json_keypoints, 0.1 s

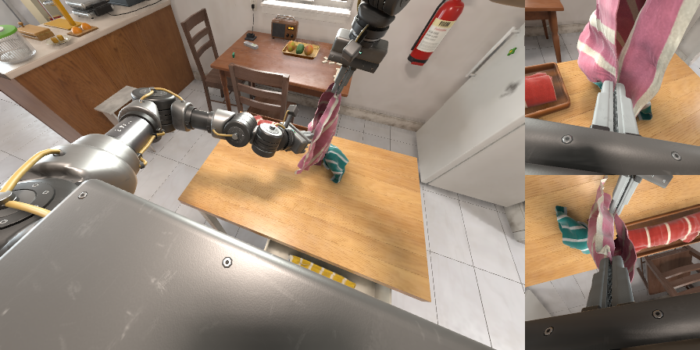R 624 4 1242, 10 11 -99, -1 99 10, 2. L 597 40 1073, 76 -49 -42, -54 -84 0, 2. Base. Camera 115 26 1521, 50 20 -84, 37 -93 0
{"right": {"points": [611.6, -8.7, 1360.5, 623.8, -7.1, 1240.6, 623.6, 15.0, 1242.9]}, "left": {"points": [505.4, 98.6, 1123.4, 590.9, 30.6, 1072.6, 602.7, 48.9, 1072.6]}, "base": [0.0, 0.0, 0.000]}

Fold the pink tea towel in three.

{"right": {"points": [611.5, -8.5, 1360.6, 623.7, -6.5, 1240.8, 623.5, 14.5, 1243.0]}, "left": {"points": [505.4, 98.6, 1123.3, 591.4, 31.3, 1072.6, 602.2, 48.1, 1072.6]}, "base": [0.1, 0.0, 0.000]}
